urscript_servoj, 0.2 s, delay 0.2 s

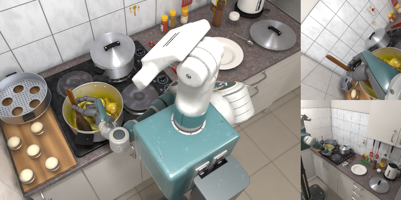R joints 45 8 -96 112 134 94 -6, 448 190 243, 69 73 -2, 73 -69 0, 2, tips 15 38 125, 23 55 125, 8 55 124, -10 43 56, -22 42 51. Torso joints 885. Base. Camera -182 248 1084, 49 -30 -82, -52 -85 -1
servoj([0.7799, 0.1478, -1.6741, 1.9522, 2.3427, 1.6366, -0.1119])
rq_move(249)
set_thumb([0.015, 0.038, 0.125])
set_index([0.023, 0.055, 0.125])
set_middle([0.008, 0.055, 0.124])
set_ring([-0.010, 0.043, 0.056])
set_little([-0.022, 0.042, 0.051])
set_torso([0.885])
set_base([0.000, 0.000, 0.0000])

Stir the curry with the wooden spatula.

servoj([0.7831, 0.2738, -1.6991, 2.0733, 2.3330, 1.5448, -0.0975])
rq_move(255)
set_thumb([0.020, 0.069, 0.110])
set_index([0.022, 0.043, 0.120])
set_middle([0.004, 0.038, 0.115])
set_base([0.000, 0.000, -0.0002])
